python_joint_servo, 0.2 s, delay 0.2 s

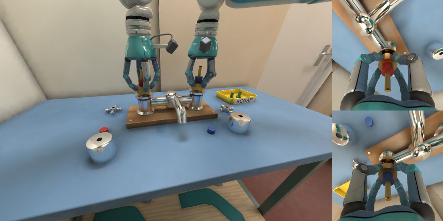R joints 80 49 -69 91 89 -90 39, 502 -196 112, 0 0 -100, 94 33 0, 31, tips 0 -23 122, 22 0 122, 0 22 122, -21 0 122. L joints 101 16 -90 63 -74 79 -104, 502 -18 111, 0 1 -100, -98 -21 -1, 31, tips 0 21 122, 20 0 122, 0 -23 122, -23 0 122. Torso joints 446. Base. Camera 165 -19 214, 85 -17 -50, -20 -98 0
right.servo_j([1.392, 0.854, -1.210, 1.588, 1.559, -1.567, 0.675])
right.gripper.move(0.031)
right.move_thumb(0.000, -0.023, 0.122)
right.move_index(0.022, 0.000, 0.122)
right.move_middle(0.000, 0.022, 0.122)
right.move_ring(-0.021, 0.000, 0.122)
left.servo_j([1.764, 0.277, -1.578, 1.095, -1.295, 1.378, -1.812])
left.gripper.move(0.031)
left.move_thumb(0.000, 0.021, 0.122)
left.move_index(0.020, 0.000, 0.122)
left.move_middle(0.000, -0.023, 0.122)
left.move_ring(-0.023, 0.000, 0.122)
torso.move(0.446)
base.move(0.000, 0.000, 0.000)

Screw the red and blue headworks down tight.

right.servo_j([1.397, 0.842, -1.216, 1.572, 1.564, -1.580, 1.577])
right.gripper.move(0.016)
right.move_thumb(0.000, 0.006, 0.104)
right.move_index(-0.016, 0.000, 0.093)
right.move_middle(0.000, -0.017, 0.092)
right.move_ring(0.016, 0.000, 0.094)
left.servo_j([1.724, 0.279, -1.513, 1.088, -1.353, 1.414, -2.701])
left.gripper.move(0.016)
left.move_thumb(0.000, -0.006, 0.104)
left.move_index(-0.018, 0.000, 0.092)
left.move_middle(0.000, 0.016, 0.093)
left.move_ring(0.017, 0.000, 0.092)
